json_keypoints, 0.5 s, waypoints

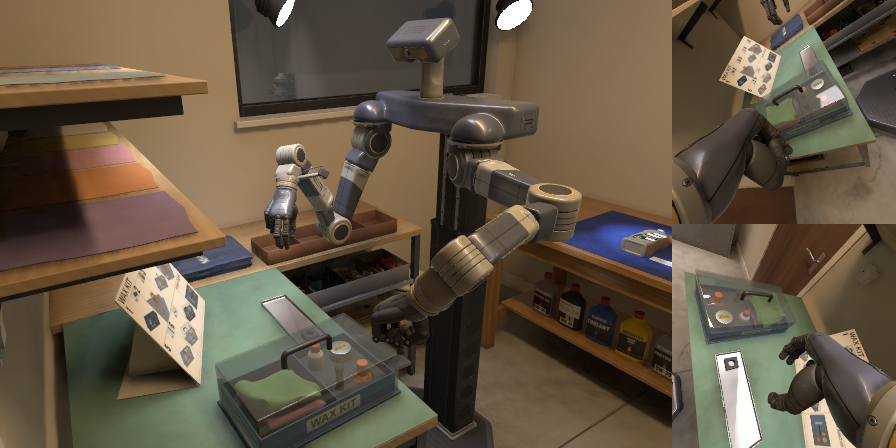R 435 -114 1077, -1 -1 -100, 72 70 -2, 54, tips 15 12 124, 24 81 125, 6 81 125, -10 40 66, -22 39 60. L 492 441 1067, 0 -1 -100, -26 97 -1, 0, tips 21 -44 80, 18 -47 124, 6 -44 75, -10 -40 66, -22 -39 59. Base. Camera 955 988 1576, -49 -80 -35, -85 53 -3
{"right": {"points": [436.8, -112.8, 1197.5, 408.8, -140.2, 1078.1, 462.1, -88.6, 1076.8], "thumb": [14.5, 11.7, 124.2], "index": [23.7, 81.2, 124.9], "middle": [5.9, 80.8, 124.9], "ring": [-9.8, 40.5, 66.1], "little": [-21.7, 38.8, 59.7]}, "left": {"points": [492.3, 441.5, 1186.8, 489.7, 450.5, 1066.8, 494.8, 431.2, 1066.9], "thumb": [21.3, -43.9, 80.3], "index": [17.7, -47.4, 124.5], "middle": [5.9, -43.6, 74.7], "ring": [-10.0, -39.9, 66.0], "little": [-22.1, -39.2, 59.3]}, "base": [0.0, 0.0, 0.000]}

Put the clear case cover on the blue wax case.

{"right": {"points": [413.5, -167.9, 1202.7, 384.2, -191.7, 1082.9, 442.3, -145.4, 1082.5], "thumb": [14.6, 11.8, 124.2], "index": [23.8, 81.4, 125.0], "middle": [5.9, 81.2, 124.6], "ring": [-9.8, 40.3, 65.7], "little": [-21.2, 39.2, 59.5]}, "left": {"points": [492.1, 441.3, 1186.9, 489.6, 450.3, 1066.9, 494.7, 431.0, 1067.0], "thumb": [21.6, -43.9, 80.3], "index": [17.3, -48.1, 124.2], "middle": [6.1, -43.9, 75.2], "ring": [-10.1, -40.3, 66.6]}, "base": [0.0, 0.1, 0.000]}
